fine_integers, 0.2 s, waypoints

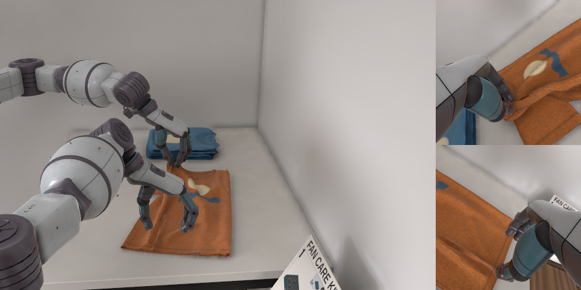R 765 -78 74, 4 -1 -100, 99 -15 4, 66, tips 22 14 153, 30 101 155, 6 101 154. L 808 304 62, 4 0 -100, -99 14 -3, 0, tips 19 -52 151, 28 -69 154, 6 -68 153. Base. Camera 701 -1261 775, 14 91 -39, 99 -14 3
76485,-7838,7400,23527,20319,355,6622,2163,1423,15325,2958,10064,15477,573,10107,15432,80764,30376,6215,-20477,23457,-339,0,1936,-5200,15145,2788,-6886,15447,644,-6774,15326,0,0,0

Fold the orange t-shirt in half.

75368,-7170,5837,23447,20234,520,6589,2170,1392,15333,2980,10161,15450,580,10105,15403,79606,30498,4214,-20457,23406,-537,0,2461,-7626,14023,2866,-4781,14540,692,-5943,14910,1,4,0
